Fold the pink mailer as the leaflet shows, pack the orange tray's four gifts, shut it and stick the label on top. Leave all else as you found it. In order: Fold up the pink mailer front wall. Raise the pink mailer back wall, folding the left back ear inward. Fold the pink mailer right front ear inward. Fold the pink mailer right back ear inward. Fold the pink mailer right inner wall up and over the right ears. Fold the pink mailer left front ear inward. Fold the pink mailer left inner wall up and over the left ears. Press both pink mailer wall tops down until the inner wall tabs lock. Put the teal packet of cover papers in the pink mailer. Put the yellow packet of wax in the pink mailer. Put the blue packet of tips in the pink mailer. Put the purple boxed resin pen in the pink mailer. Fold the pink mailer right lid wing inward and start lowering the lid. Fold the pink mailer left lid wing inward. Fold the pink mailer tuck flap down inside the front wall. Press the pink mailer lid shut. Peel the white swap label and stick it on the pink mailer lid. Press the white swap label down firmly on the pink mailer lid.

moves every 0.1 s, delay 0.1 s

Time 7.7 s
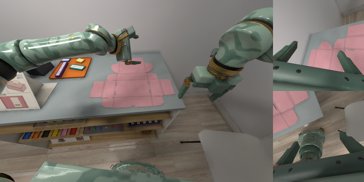C551 R556579301500600499599500489110e620534269 L501560363565540565499585448110e398542301 E506552

L506468495549522516500e491506494
L507470490552521518500e491506494
L509472483555521518500e493505495
L510477477557521519500e494504496
L512484471558521519500
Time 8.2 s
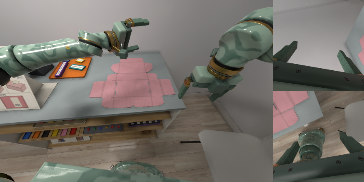C551 R556579301500600499599500489110e620534269 L506544358585504553466581548110e393544298 E506552

L513493467556522519500
L513504465553523519500
L512515466547523519500
L509527469542523520500
L504535473538524521500e508494505
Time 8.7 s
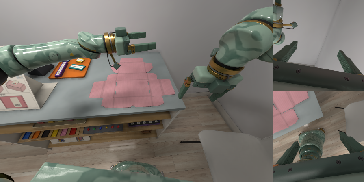C551 R556579300500600499599500489110e620533269 L512546340599505513488489599110e394541299 E506552

L498541479534523523500e508494505
L491546485531522524500e508492505
L484548491528522525500e508491505
L477547498524520526500e509490505
L472543503521518526500e508490504
